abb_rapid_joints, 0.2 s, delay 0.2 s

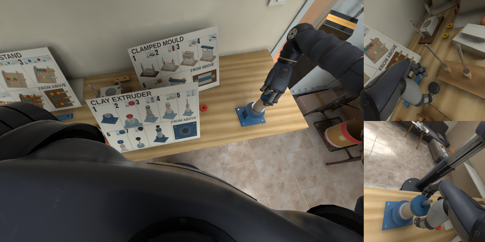R joints 77 21 -100 48 108 -104 -153, 538 -220 201, -1 1 -100, -100 2 1, 60, tips 15 9 124, 23 85 126, 6 85 125, -10 40 66, -21 39 59. L joints -40 38 52 59 97 -65 -89, 133 679 69, 0 0 -100, -99 16 0, 45, tips 15 -17 125, 23 -77 126, 6 -77 125, -10 -40 66, -22 -39 59. Torso joints 893. Base. Head 18 68. Camera 105 18 759, 36 12 -93, 31 -95 0
T_ROB_R: MoveAbsJ [76.6,21.3,-99.8,47.8,108.4,-103.9,-152.8], vmax, fine, tool0;
T_ROB_R: g_MoveTo 60.5;
T_ROB_R: Set_thumb [14.7,9.1,124.2];
T_ROB_R: Set_index [23.3,84.5,125.7];
T_ROB_R: Set_middle [6.4,84.5,125.0];
T_ROB_R: Set_ring [-10.0,39.9,66.0];
T_ROB_R: Set_little [-21.1,39.4,59.2];
T_ROB_L: MoveAbsJ [-39.9,38.4,52.2,59.0,97.3,-65.2,-88.8], vmax, fine, tool0;
T_ROB_L: g_MoveTo 44.9;
T_ROB_L: Set_thumb [15.3,-16.7,124.8];
T_ROB_L: Set_index [23.3,-76.7,125.5];
T_ROB_L: Set_middle [6.1,-76.6,125.1];
T_ROB_L: Set_ring [-9.6,-40.1,66.4];
T_ROB_L: Set_little [-21.5,-39.2,59.1];
Set_torso [893.1];
Set_base [0.0,0.0,0.0];
Set_head [18.0,68.0];

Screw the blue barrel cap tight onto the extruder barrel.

T_ROB_R: MoveAbsJ [77.5,19.8,-101.8,49.9,102.7,-105.7,-161.6], vmax, fine, tool0;
T_ROB_R: g_MoveTo 60.3;
T_ROB_R: Set_thumb [14.6,8.9,124.3];
T_ROB_R: Set_index [23.4,84.4,125.7];
T_ROB_R: Set_middle [6.4,84.6,124.9];
T_ROB_R: Set_ring [-10.1,39.9,66.0];
T_ROB_R: Set_little [-21.6,39.4,58.7];
T_ROB_L: MoveAbsJ [-39.8,38.5,52.2,58.9,97.4,-65.2,-88.8], vmax, fine, tool0;
T_ROB_L: g_MoveTo 45.3;
T_ROB_L: Set_thumb [15.5,-16.7,124.9];
T_ROB_L: Set_index [23.3,-77.2,125.1];
T_ROB_L: Set_middle [6.1,-77.3,125.6];
T_ROB_L: Set_ring [-9.7,-40.8,65.9];
T_ROB_L: Set_little [-21.4,-39.2,59.1];
Set_base [0.1,0.0,0.0];
